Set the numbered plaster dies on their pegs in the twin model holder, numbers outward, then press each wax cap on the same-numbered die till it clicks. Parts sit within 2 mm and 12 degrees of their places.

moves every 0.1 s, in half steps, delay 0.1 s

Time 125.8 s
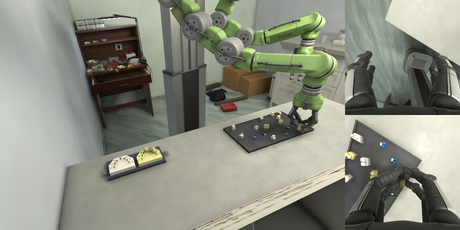C530 R624616414508599511579500438000t518495646i518508646m482512646r482488647e554546449 L666595502500600500434500425126t518574647i518426647m482426647r482574647e597548534

R459450494500480500500
R433458489500460500500
R413470484500442500500t500503499
R401482483501430501500
R395488480501426501500
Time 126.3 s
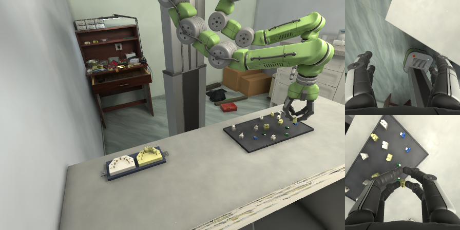C530 R612604412506599512592499461000t518495646i518508646m482512646r482488647e546550450 L666595502500600500434500425126t518574647i518426647m482426647r482574647e597548534

R393490478501426501500
R391492479501426501500
R389494480500424503500t500502498
R386496480500424503500i500496498
R382496479500426503500
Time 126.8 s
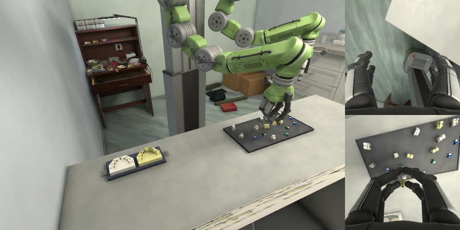C530 R585601406498599513597499525000t518495646i518508646m482512646r482488647e533552452 L666595502500600500434500425126t518574647i518426647m482426647r482574647e597548534

R379498479501426501500
R378498477501426501500t500503499
R375500477500424503500i500497499
R372500478499424501500
R369500478499426501500
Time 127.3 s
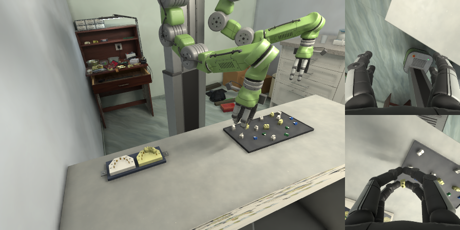C530 R555601400490599509561499579000t518495646i518507646m482512646r482488647e518550458 L666595502500600500434500425126t518574647i518426647m482426647r482574647e597548534

R368498476500426503500
R365500476500426503500
R365502476499426501500
R365502476499426501500
R365502476500426503500
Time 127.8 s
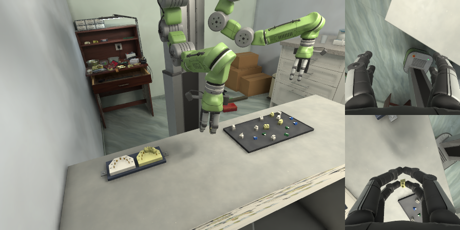C530 R521601393487599500501500600000t518495646i518508646m482512646r482488647e507549466 L666595502500600500434500425126t518574647i518426647m482426647r482574647e597548534

R365502476500426503500e476482510 Le500502500
R365504476499426501500t500502499
R368504476499426501500
R372508478499428501500
R379510479499430501500
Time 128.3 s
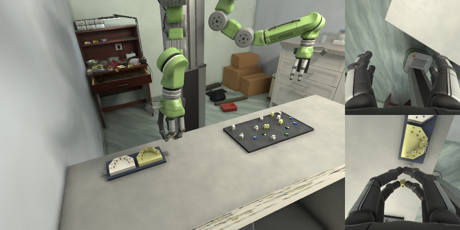C530 R487601386489599493440500580000t518495646i518508646m482512646r482488647e500546467 L666595502500600500434500425126t518574647i518426647m482426647r482574647e597548533

R393512481499442501500
R415514485497456503500
R445518491497474503500
R469518498499490501500
R487510499
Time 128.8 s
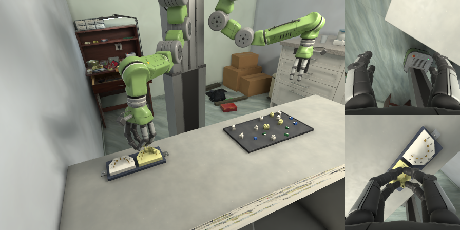C530 R463605381494599488411500545000t518495646i518508646m482512646r482488647e493545461 L665595501500600500434500425126t518574647i518426647m482426647r482574647e597548533

hold
hold
hold
hold
hold
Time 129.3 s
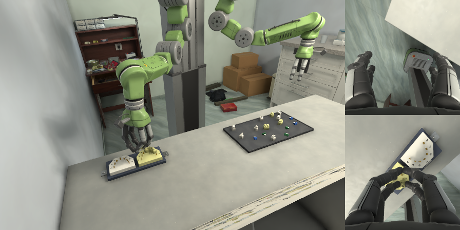C530 R462607381493599488411499545000t518495646i518508646m482512646r482488647e493546461 L666595501500600500434500425126t518574647i518426647m482426647r482574647e597548533

R500498503
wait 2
R502508504
R502516504
R502520504
R499518504
R500514506t500503499
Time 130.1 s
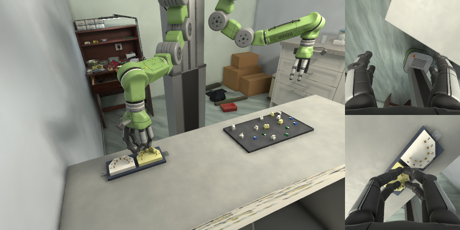C530 R462609381493599488411499545000t518495646i518508646m482512646r482488647e493547461 L666595501500600500434500425126t518574647i518426647m482426647r482574647e597548533

R500510506
R502508504
R500510503
R499510501
R499510501
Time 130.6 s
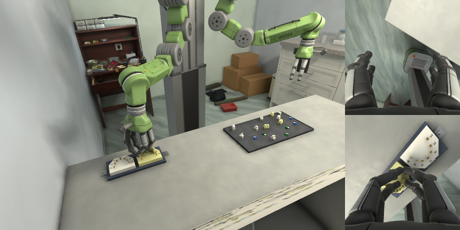C530 R462612382493599488411499545000t518495646i518508646m482512646r482488647e493548462 L666595501500600500434500425126t518574647i518426647m482426647r482574647e597548533

hold
R500502503
hold
Rt500502499
hold
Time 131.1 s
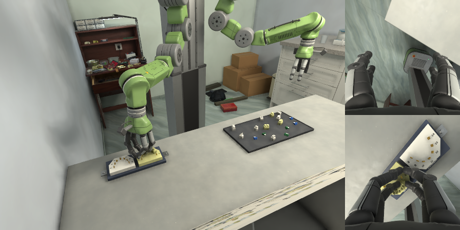C530 R462614382493599488411499545000t518495646i518508646m482512646r482488647e493548462 L666595501500600500434500425126t518574647i518426647m482426647r482574647e597548533

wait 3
Rt500500499i500499499m500496499r500504498
Rt500494500i500504500m500500499r500500499
Rt500488500i500510500m500504500r500496500
Rt500489501i500510501m500504500r500495500
Rm500504501r500495501
Rr500497500
Ri500501500m500501500r500499500
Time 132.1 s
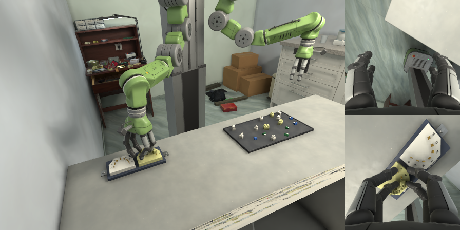C530 R462614382493599488411499545019t518482647i518518647m482517647r482483647e493548462 L666595501500600500434500425126t518574647i518426647m482426647r482574647e597548533

hold
Rt500501500i500499500
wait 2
R500486500
R501468501
R510458504
R524458507500502500500
R555466509501508499500
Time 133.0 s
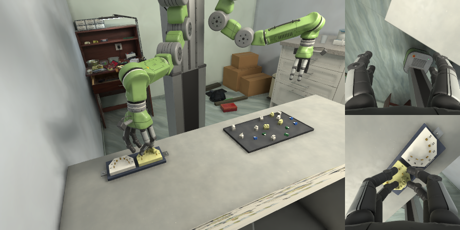C530 R464608382493599488411499545017t518483647i518517647m482517647r482483646e494547462 L665595501500600500434500425126t518574647i518426647m482426647r482574647e597548533

R592474513503516497500
R619484517503520497500
R632490518504522498500
R636492517506524497500
R636494517504524496500
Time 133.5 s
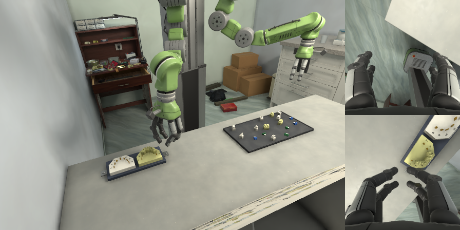C530 R491603386492599491419499558017t518483647i518517647m482517647r482483646e500546468 L666595502500600500434500425126t518574647i518426647m482426647r482574647e597548533

R636498519503524494500
R636500519503524494500
R638498518504524493500
R636500517504524493500
R636500517503524494500
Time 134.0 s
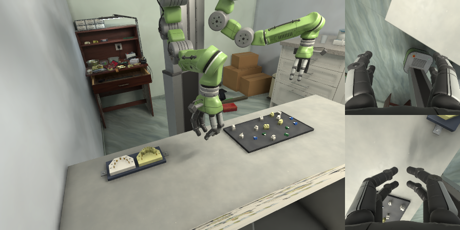C530 R527602391494600495433500574017t518483647i518517647m482517647r482483646e506548467 L666595502500600500434500425126t518574647i518426647m482426647r482574647e597548533

R638502518503524494500
R638504518503524494500
R638506518503524494500
R636506517503524494500e559490465 Le501502499
R633510517501524493500
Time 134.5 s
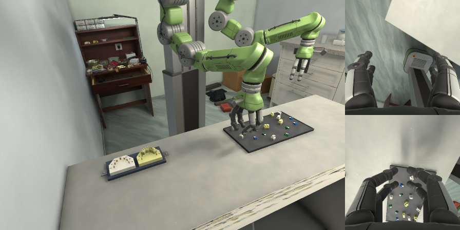C530 R562604395496600498450500587017t518483647i518517647m482517647r482483646e518548460 L666595502500600500434500425126t518574647i518426647m482426647r482574647e597548533

R614516514501520493500
R591524512501516493500
R560526507501510496500
R530526504
R508516500500502497500
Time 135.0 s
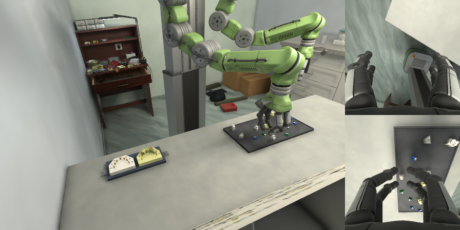C530 R586609399499600500463499593017t518483647i518517647m482517647r482483646e531547453 L666595502500600500434500425126t518574647i518426647m482426647r482574647e597548534

R500506500
R497500500
hold
hold
hold
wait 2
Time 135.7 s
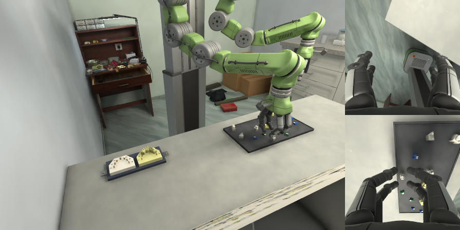C530 R587611399500600500464500593017t518483647i518517647m482517647r482483646e532548453 L666595502500600500434500425126t518574647i518426647m482426647r482574647e597548534

R497498500
hold
R497498500
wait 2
R497508500
R497518500
R497524500500498500500
R497524500
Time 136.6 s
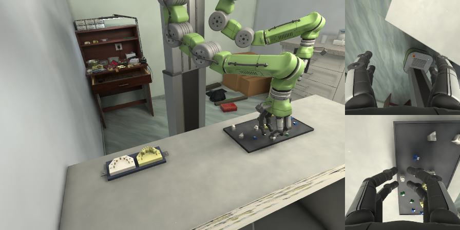C530 R587613398500600500464500593017t518483647i518517647m482517647r482483646e532548453 L666595502500600500434500425126t518574647i518426647m482426647r482574647e597548534

R497522500
R499518501
R499512501
R497510503
hold
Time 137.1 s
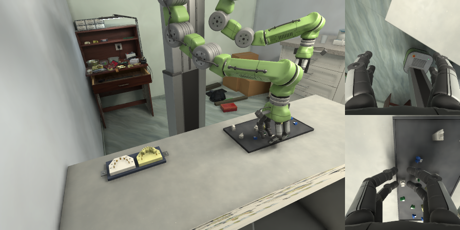C530 R587618398500600500463500593017t518483647i518517647m482517647r482483646e532550453 L666595502500600500434500425126t518574647i518426647m482426647r482574647e597548534

hold
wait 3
Rt500505500i500495500m500495500r500505500
hold
Rt500505500i500495500m500495500r500505500
Rt500505500i500495500m500495500r500505500
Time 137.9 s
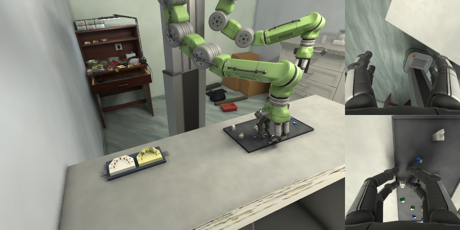C530 R587619399500600500463500593011t518487647i518514647m482514647r482486647e532550453 L666595502500600500434500425126t518574647i518426647m482426647r482574647e597548534

Rt500505500i500495500m500499500r500501500
Rt500505500i500495500
Rt500505500i500494500
Rt500501499i500497498m500495498r500505498
R497496500t500504497i500493496m500490496r500510496
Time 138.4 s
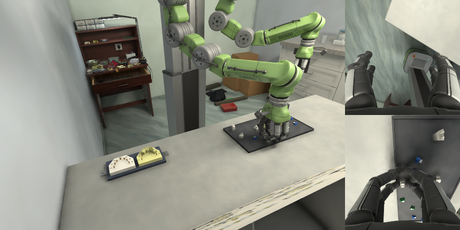C530 R587619399500600500463500593000t518494647i518508647m482513647r482487647e532550453 L666595502500600500434500425126t518574647i518426647m482426647r482574647e597548534

R497492500
R497488500t500502499i500497498m500494498r500506498
R499486501i500497499
R499486501i500497499
hold
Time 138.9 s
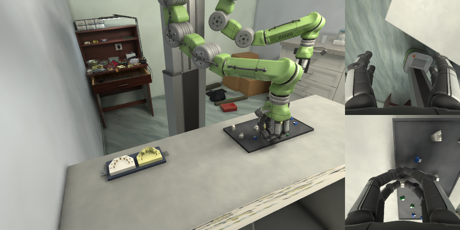C530 R587617398500600500463500593000t518494646i518507646m482512647r482488647e532550453 L666595502500600500434500425126t518574647i518426647m482426647r482574647e597548534

hold
hold
R499482501
R494464500
R482450496500498500500
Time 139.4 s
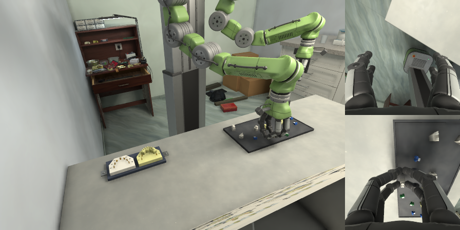C530 R587614398500600500463500593000t518494646i518507646m482512647r482488647e532549453 L666595502500600500434500425126t518574647i518426647m482426647r482574647e597548534

R459450494500494500500
R426456488500482500500
R395468483500472500500
R376478479500468500500
R368486476501468501500
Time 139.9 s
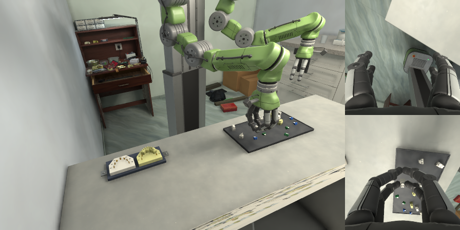C530 R570603395501600500450501587000t518494646i518507646m482512647r482488647e524547456 L666595502500600500434500425126t518574647i518426647m482426647r482574647e597548534

R366492475500468503500
R368494476500470503500
R368496476500470503500
R368496476500472503500
R368498476499474501500
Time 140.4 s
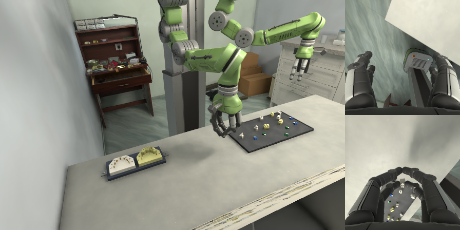C530 R536601388500600500429500570000t518494646i518507646m482512647r482488647e511546460 L666595502500600500434500425126t518574647i518426647m482426647r482574647e597548533

R367498478500474500500
R367500478501474501500
R368500476500474503500
R369500475499474501500
R369500478499472501500
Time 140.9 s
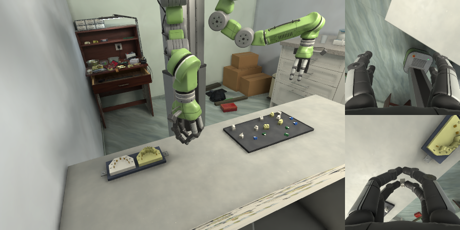C530 R502601382501600500415500552000t518494646i518507646m482512647r482488647e502544459 L666595502500600500434500425126t518574647i518426647m482426647r482574647e597548533

R369502478499470501500
R368502476499470501500
R368502476499470501500
R369504478500468503500
R372506478500466503500
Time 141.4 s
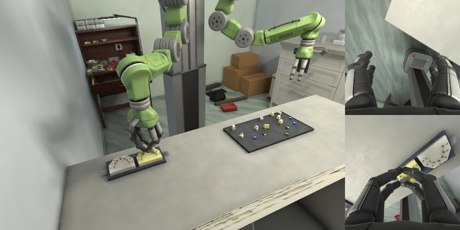C530 R472602376501600500405501530000t518494646i518507646m482512647r482488647e492541450 L666595501500600500434500425126t518574647i518426647m482426647r482574647e597548533

R379506479499466501500
R396510481499472501500
R416514486497478503500
R447516491
R473516496499496501500
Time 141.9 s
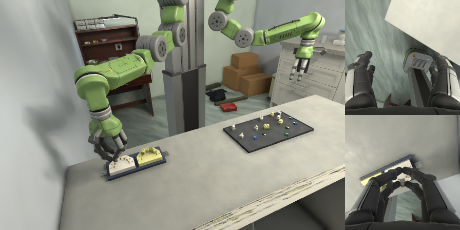C530 R442605370500600500400500503000t518494646i518507646m482512647r482488647e478535438 L665595501500600500434500425126t518574647i518426647m482426647r482574647e597548533

R492510500
hold
hold
hold
hold
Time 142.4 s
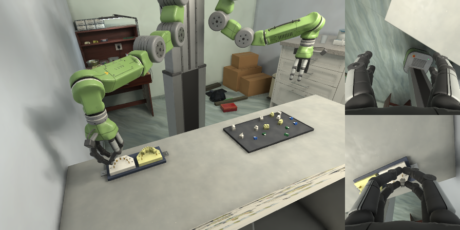C530 R440607369500600500400500503000t518494646i518507646m482512647r482488647e476535437 L665595501500600500434500425126t518574647i518426647m482426647r482574647e597548533

hold
hold
R503498503
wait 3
R500508503
R500516503
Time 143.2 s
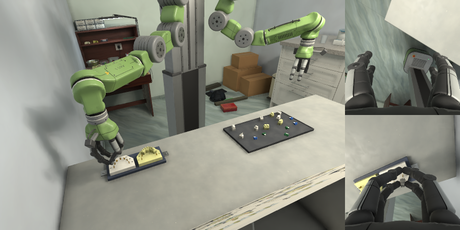C530 R440607369500600500400500503000t518494646i518507646m482512647r482488647e476536437 L665595501500600500434500425126t518574647i518426647m482426647r482574647e597548533

R500518503
R500514503
R500512503
R500510503
R500508503
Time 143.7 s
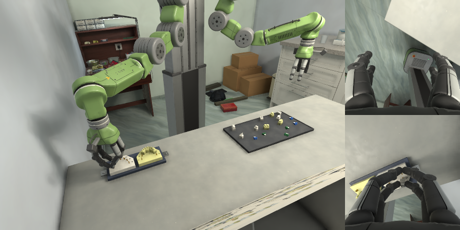C530 R440612369500600500400500503000t518494646i518507646m482512647r482488647e476537437 L665595501500600500434500425126t518574647i518426647m482426647r482574647e597548533

R500508503
R500508503
R500510503
hold
hold
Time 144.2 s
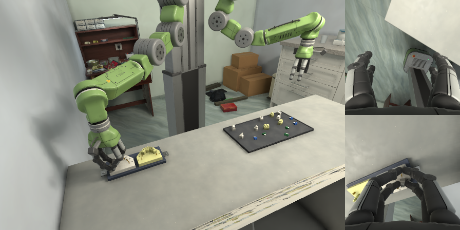C530 R440614369500600500400500503000t518494646i518507646m482512647r482488647e476538436 L665595501500600500434500425126t518574647i518426647m482426647r482574647e597548533

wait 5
Rt500500499i500499499m500496498r500504498
Rt500495500i500505500m500500499r500500499
Rt500491501i500509501m500504500r500496500
Rt500491501i500510501m500505500r500495500
Ri500507501m500505501
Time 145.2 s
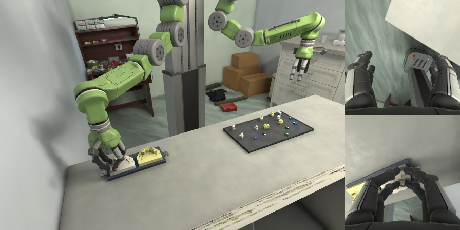C530 R440615369500600500400500503009t518487646i518512646m482514646r482486646e476538436 L665595501500600500434500425126t518574647i518426647m482426647r482574647e597548533

Rm500503500
Rm500501500
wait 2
R501480501
R503464503
R514456508499502501500
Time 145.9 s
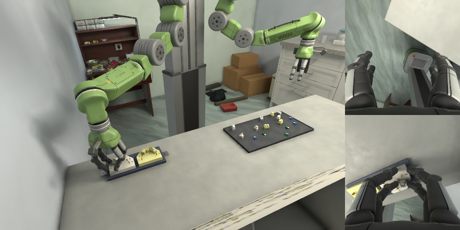C530 R440614369500600500400500503017t518483647i518517647m482517647r482483646e476538436 L665595501500600500434500425126t518574647i518426647m482426647r482574647e597548533

R533460518497506500500
R562470531497526500500
R589480543494548500500
R609488551492566503500
R617490554490572504500
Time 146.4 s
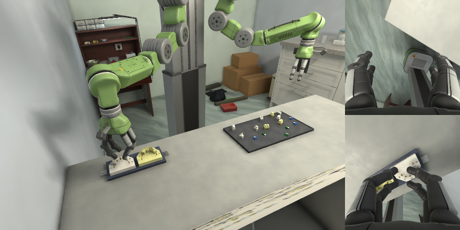C530 R452605375499600497402500520017t518483647i518517647m482517647r482483646e485541447 L665595501500600500434501425126t518574647i518426647m482426647r482574647e597548533

R622494555490576504500
R624496558490576504500
R629498559492576506500
R629498559493574507500
R630500558495572509500
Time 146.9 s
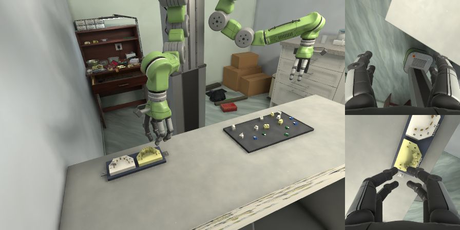C530 R483603389489599491435500576018t518483647i518517647m482517647r482483646e500549471 L666595502500600500434500425126t518574647i518426647m482426647r482574647e597548533

R630502558496568510500
R630502558497566511500
R631500556499564513500
R631502556500560511500
R631502556502558510500
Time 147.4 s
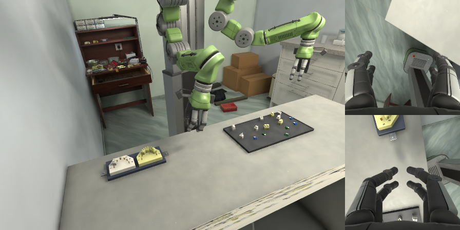C530 R516603404475597497490501599018t518483647i518517647m482517647r482483646e504550477 L666595502500600500434500425126t518574647i518426647m482426647r482574647e597548533

R629502556503558511500
R630500555504558510500
R631500556504558510500
R630502555506558508500
R629502556509562508500
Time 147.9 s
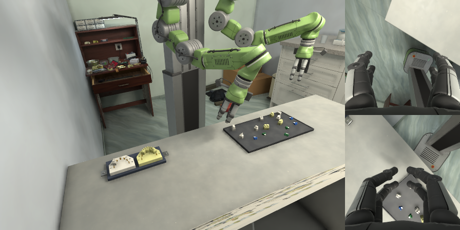C530 R549603419467593513539501592018t518483647i518517647m482517647r482483646e517547467 L666595502500600500434500425126t518574647i518426647m482426647r482574647e597548533

R629502556509564508500
R629502556510568507500
R627504555511570505500
R624504555511572503500
R620506554511572503500
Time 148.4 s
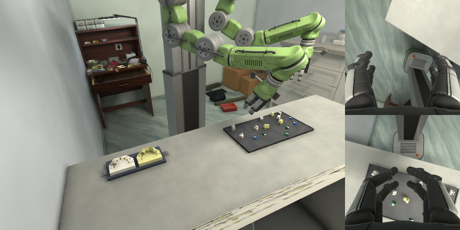C530 R582604434473589538583501556018t518483647i518517647m482517647r482483646e537543457 L666595502500600500434500425126t518574647i518426647m482426647r482574647e597548534

R602510547510562501500
R582512539507548498500
R553516526504528498500
R530516515503512497500
R511512505
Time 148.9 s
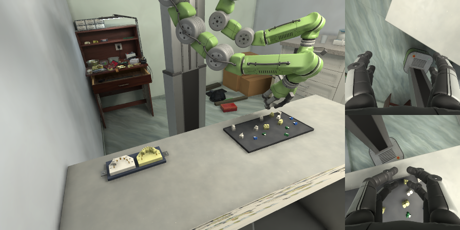C530 R607608446492585552599501513018t518483647i518517647m482517647r482483646e546552455 L666595502500600500434500425126t518574647i518426647m482426647r482574647e597548534

R501504501500502497500
hold
hold
hold
hold
